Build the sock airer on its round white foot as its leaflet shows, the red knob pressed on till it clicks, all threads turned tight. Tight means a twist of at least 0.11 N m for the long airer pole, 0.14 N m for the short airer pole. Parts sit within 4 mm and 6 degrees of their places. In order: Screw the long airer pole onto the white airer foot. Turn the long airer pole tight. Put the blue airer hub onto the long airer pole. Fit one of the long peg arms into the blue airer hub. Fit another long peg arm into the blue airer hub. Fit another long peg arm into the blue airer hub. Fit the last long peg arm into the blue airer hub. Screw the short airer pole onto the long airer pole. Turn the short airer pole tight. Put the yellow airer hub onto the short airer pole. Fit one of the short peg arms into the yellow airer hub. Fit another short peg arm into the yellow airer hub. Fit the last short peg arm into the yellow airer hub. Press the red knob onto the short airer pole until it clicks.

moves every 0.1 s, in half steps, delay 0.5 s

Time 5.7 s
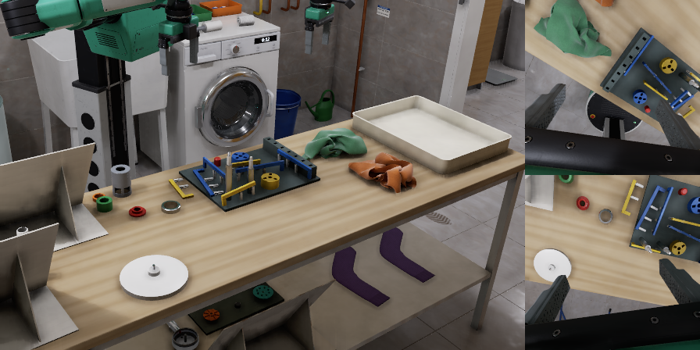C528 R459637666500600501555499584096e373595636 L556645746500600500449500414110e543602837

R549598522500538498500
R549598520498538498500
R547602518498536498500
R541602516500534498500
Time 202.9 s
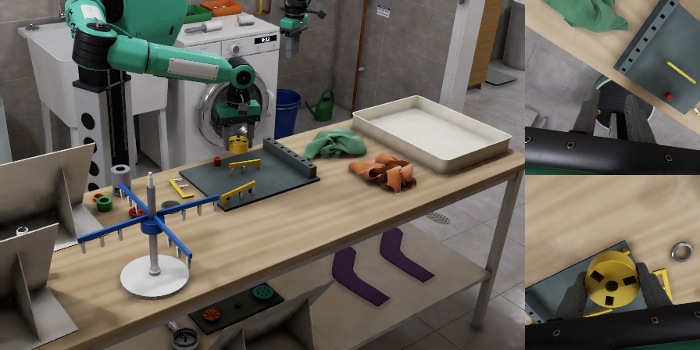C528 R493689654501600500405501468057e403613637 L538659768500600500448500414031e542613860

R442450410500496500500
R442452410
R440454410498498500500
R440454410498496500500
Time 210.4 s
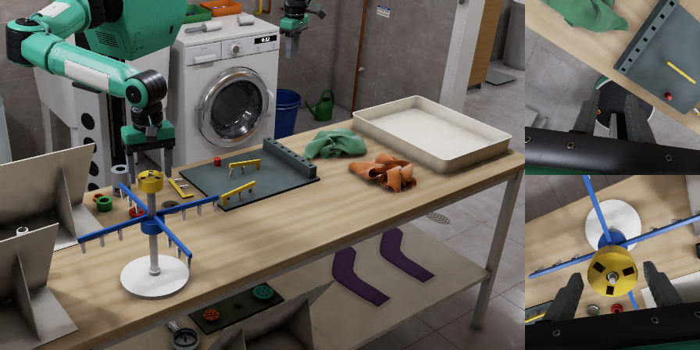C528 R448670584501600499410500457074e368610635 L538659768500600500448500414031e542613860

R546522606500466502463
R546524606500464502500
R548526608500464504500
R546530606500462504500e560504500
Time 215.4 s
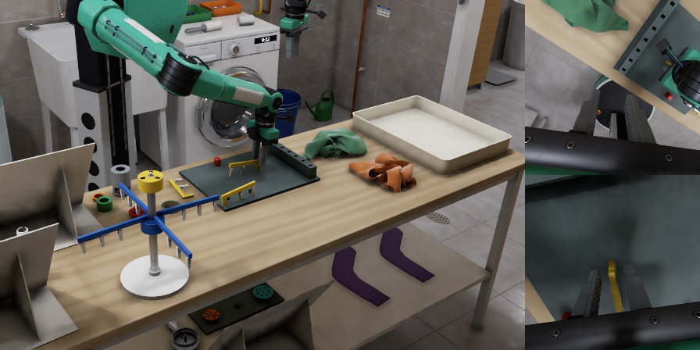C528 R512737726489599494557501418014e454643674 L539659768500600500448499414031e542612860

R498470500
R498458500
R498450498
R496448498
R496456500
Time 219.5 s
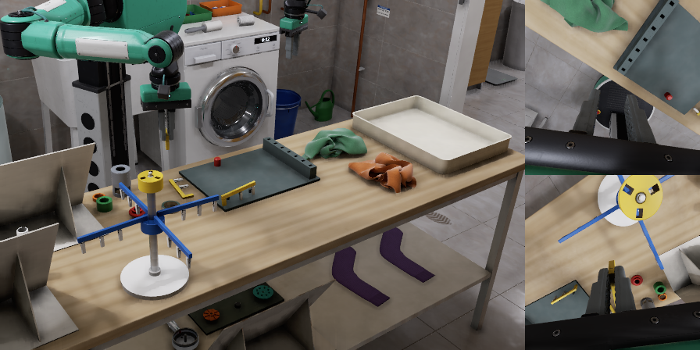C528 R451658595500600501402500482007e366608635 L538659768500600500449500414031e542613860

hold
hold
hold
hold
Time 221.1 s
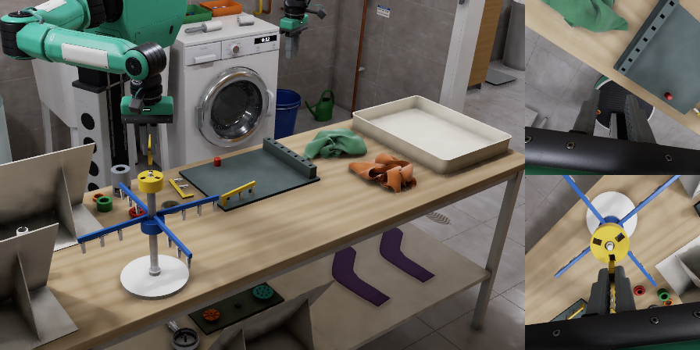C528 R447661586500600501400500491007e367608635 L538659768500600500449500414031e542613860

R498508504
R498508502
R500508502
R500508504
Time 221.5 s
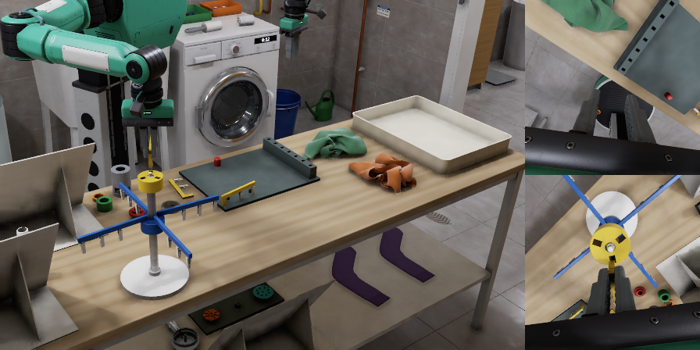C528 R447663586500600501400500491007e367608635 L538659768500600500449500414031e542613860

R498506504
R498506504
R500506504
R500506504
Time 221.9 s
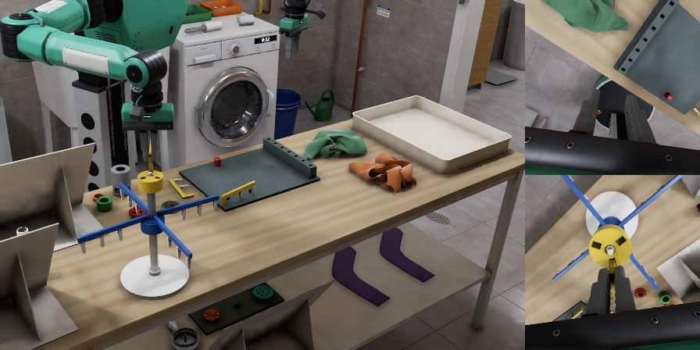C528 R447666586500600501400500491007e367609635 L538659768500600500448500414031e542613860

R498508504
R498508504
R498508502
R500506502
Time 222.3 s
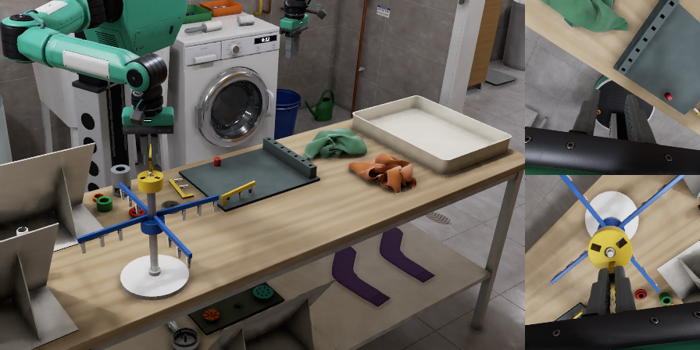C528 R447668586500600501400500491007e367610635 L538659768500600500449500414031e542613860

R500506504
R500506504
R498508504
R498508504
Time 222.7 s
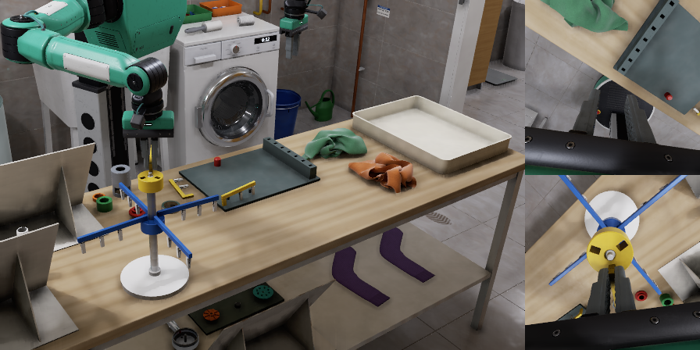C528 R447670586500600501400500491007e367610635 L538659768500600500449500414031e542613860

R500498502
R498496502
hold
hold
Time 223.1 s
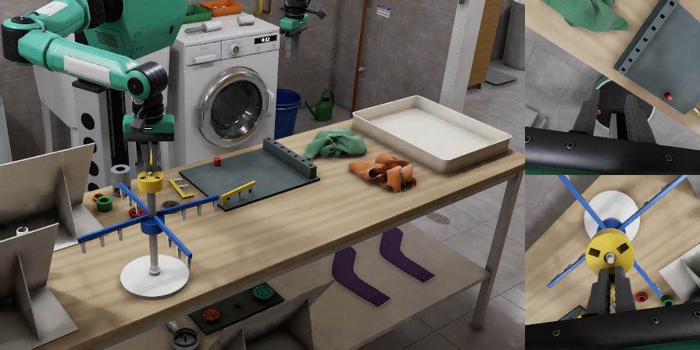C528 R447672587500600501400500491007e367611635 L538659768500600500448500414031e542613860

hold
hold
R500498502500500500512
hold
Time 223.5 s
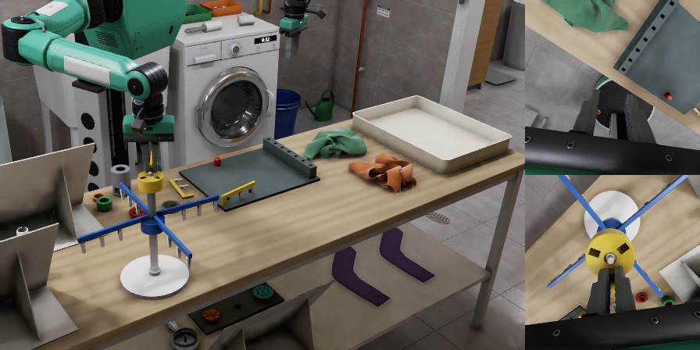C528 R447672586500600501400500491007e367611635 L538659768500600500449500414031e542613860

hold
hold
R498496504
R498488504
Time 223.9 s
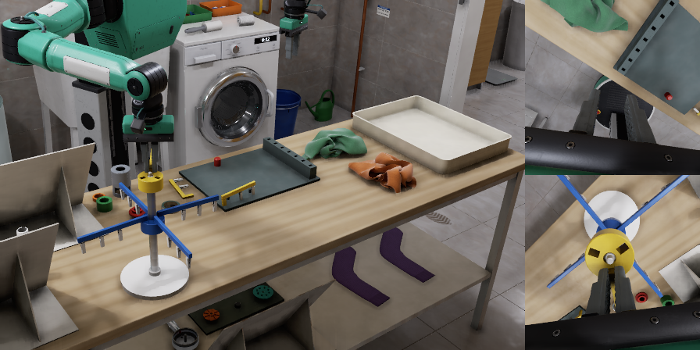C528 R447672586500600501400500491013e367611635 L538659768500600500448500414031e542613860

R498476504
R502460512500494498500
R509448526500486498500
R520462553500474498500
R533490585500462498500
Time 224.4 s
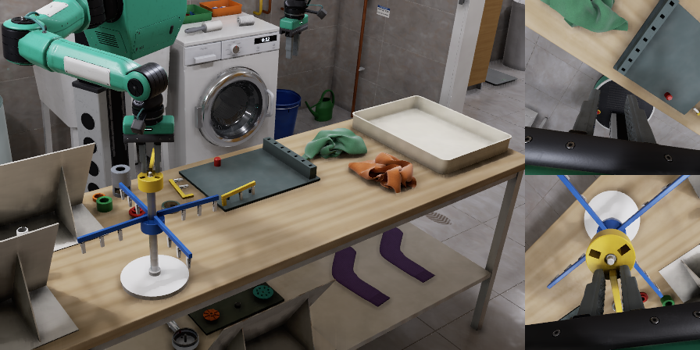C528 R447672586500600501400500491019e367611635 L538659768500600500449500414031e542613860

R542512598500454498500
R544526600502448498509
R542536598502442496500e520504497
R540542596500436494500e520506497
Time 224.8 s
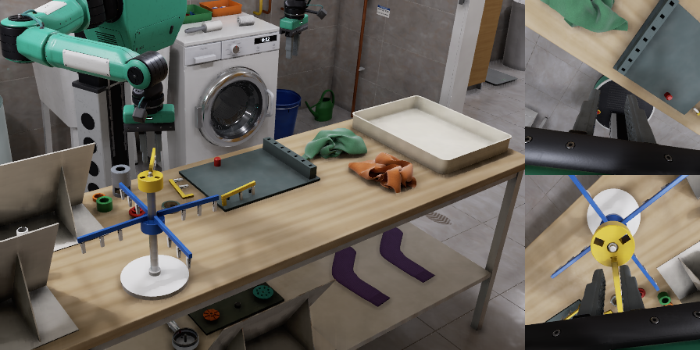C528 R448664590501600501401501483019e366609635 L538659768500600500449500414031e542613860

R540544594500434494500e526510497
R540548594500434494500e532510497
R540552590500432494500
R538556589498432494500
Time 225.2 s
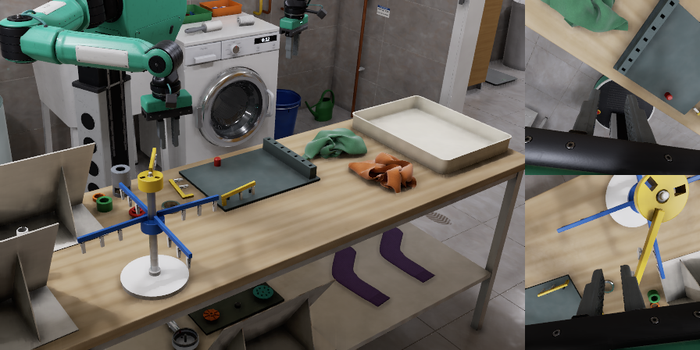C528 R459669614503600502418503444028e367610635 L538659768500600500449500414031e542613860

R538560587498432494500
R537562583498434492500
R535568577498436492500
R533574573498438492500
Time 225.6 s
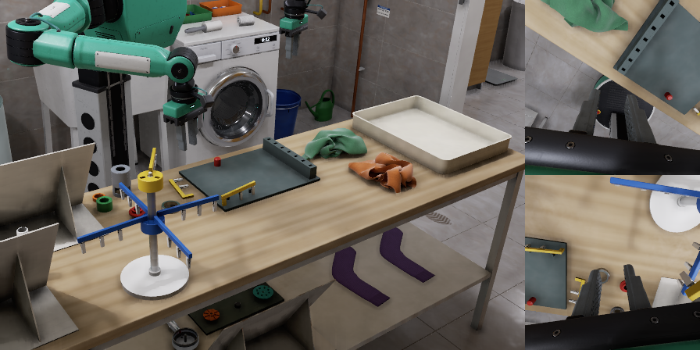C528 R467678632505600503451506413028e372613634 L538659768500600500448500414031e542613860

R533580567498442492500e558528506
R528586559496448494500
R522582543496458494500
R517572529498468494500
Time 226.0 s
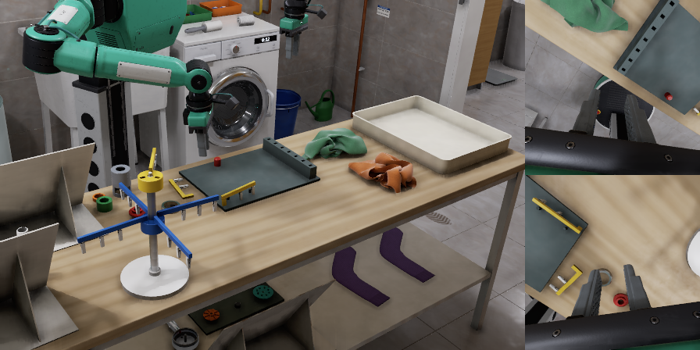C528 R477695652508600505508505400028e383618634 L538659768500600500448500414031e542613860

R511556518500478496500
R504538510500486498500
R500520504
R498506502498498498500
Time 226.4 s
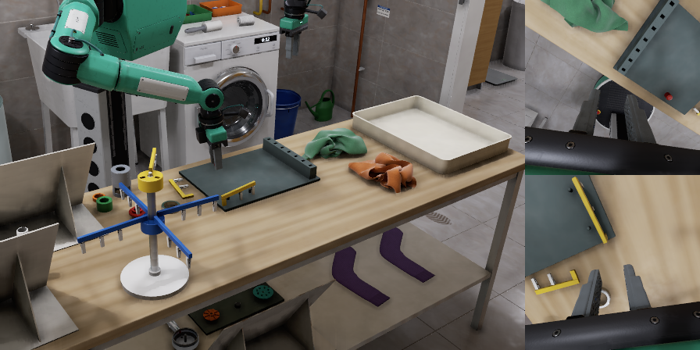C528 R483714664510599506547501411028e394625636 L538659768500600500448500414031e542613860

hold
R498498500500500500500
hold
R500498502
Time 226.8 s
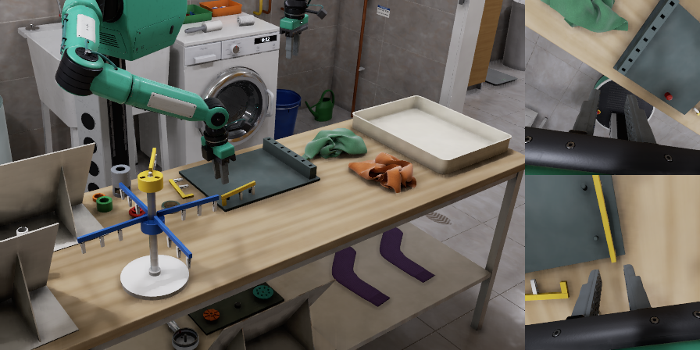C528 R485723667511599508557500418028e398630637 L538659768500600500448500414031e542613860

R500508502
R500522504
R502534504500502500500
R506542504
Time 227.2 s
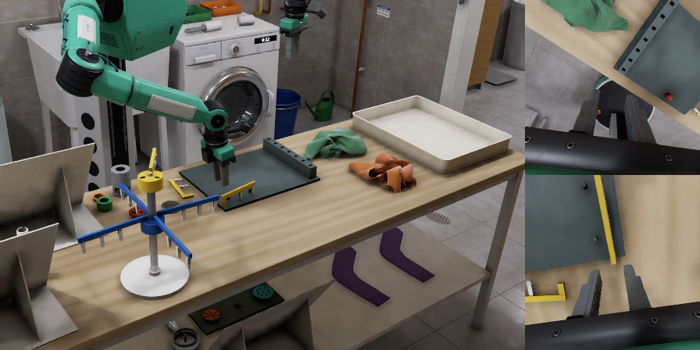C528 R485724667511599507557500418028e398630637 L538659768500600500449500414031e542613860

R504542504
R502532504
R500522504
R500512502
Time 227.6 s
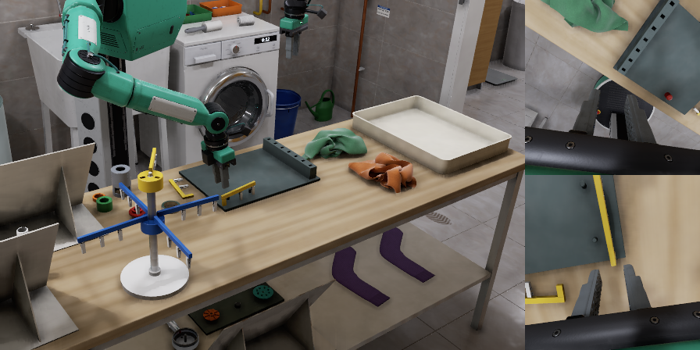C528 R486728667511599507557500418028e400633638 L538659768500600500449500414031e542613860

hold
hold
R498498502500500500472
hold
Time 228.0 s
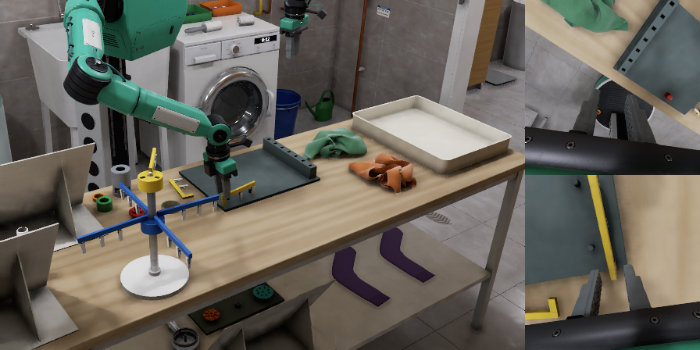C528 R486736668511599507557500418028e402637639 L538659768500600500448500414031e542613860

hold
hold
R498496500
R498492500e506492500
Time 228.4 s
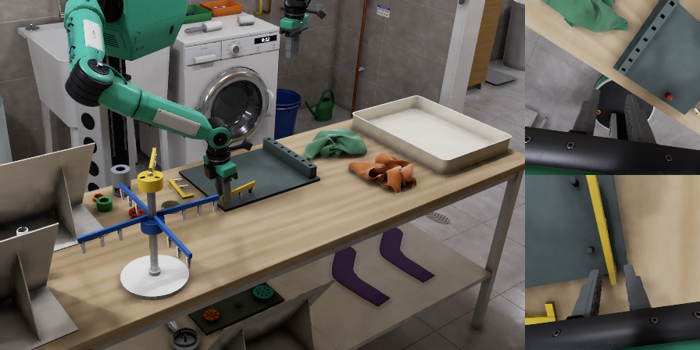C528 R487737668511599507557500418020e402637639 L538659768500600500448500414031e542613860

R498482502
R500468502
R498456500
R496448500
